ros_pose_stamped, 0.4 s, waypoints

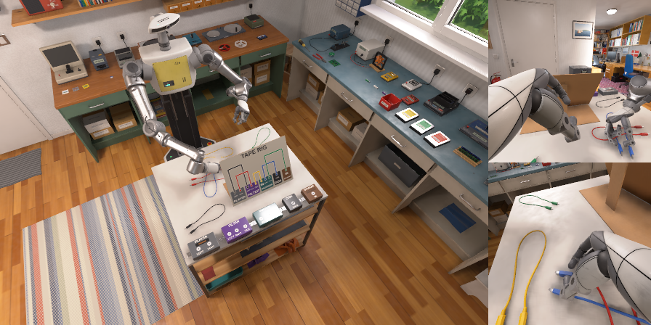R 640 46 19, -63 12 -77, 42 88 -21, 7, tips 17 34 121, 18 68 123, 7 48 72, -11 44 64. L 562 253 248, 39 -59 -71, -92 -16 -37, 14, tips 16 -29 122, 18 -72 124, 7 -47 80, -11 -44 71. Base. Camera 1685 -165 1408, -56 23 -79, 40 92 -2
right_pose: {position: {x: 0.6396, y: 0.0463, z: 0.0190}, orientation: {x: -0.242, y: -0.909, z: 0.026, w: 0.337}}
right_gripper: {position: 0.0071}
right_thumb: {thumb_x: 0.0171, thumb_y: 0.0343, thumb_z: 0.1215}
right_index: {index_x: 0.0182, index_y: 0.0676, index_z: 0.1230}
right_middle: {middle_x: 0.0070, middle_y: 0.0476, middle_z: 0.0716}
right_ring: {ring_x: -0.0111, ring_y: 0.0441, ring_z: 0.0644}
left_pose: {position: {x: 0.5623, y: 0.2529, z: 0.2481}, orientation: {x: 0.662, y: -0.644, z: 0.374, w: 0.084}}
left_gripper: {position: 0.0144}
left_thumb: {thumb_x: 0.0161, thumb_y: -0.0291, thumb_z: 0.1222}
left_index: {index_x: 0.0177, index_y: -0.0724, index_z: 0.1236}
left_middle: {middle_x: 0.0067, middle_y: -0.0470, middle_z: 0.0802}
left_ring: {ring_x: -0.0107, ring_y: -0.0438, ring_z: 0.0714}
base: {forward: 0.0000, left: 0.0000, turn_left: 0.000}

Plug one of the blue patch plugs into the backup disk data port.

right_pose: {position: {x: 0.6429, y: 0.0447, z: 0.0240}, orientation: {x: -0.242, y: -0.909, z: 0.026, w: 0.337}}
right_gripper: {position: 0.0076}
right_thumb: {thumb_x: 0.0168, thumb_y: 0.0338, thumb_z: 0.1220}
right_index: {index_x: 0.0179, index_y: 0.0685, index_z: 0.1229}
right_middle: {middle_x: 0.0071, middle_y: 0.0470, middle_z: 0.0796}
right_ring: {ring_x: -0.0111, ring_y: 0.0431, ring_z: 0.0704}
left_pose: {position: {x: 0.5624, y: 0.2529, z: 0.2480}, orientation: {x: 0.662, y: -0.645, z: 0.374, w: 0.084}}
left_gripper: {position: 0.0141}
left_thumb: {thumb_x: 0.0158, thumb_y: -0.0292, thumb_z: 0.1222}
left_index: {index_x: 0.0175, index_y: -0.0716, index_z: 0.1238}
left_middle: {middle_x: 0.0071, middle_y: -0.0475, middle_z: 0.0809}
left_ring: {ring_x: -0.0107, ring_y: -0.0438, ring_z: 0.0713}
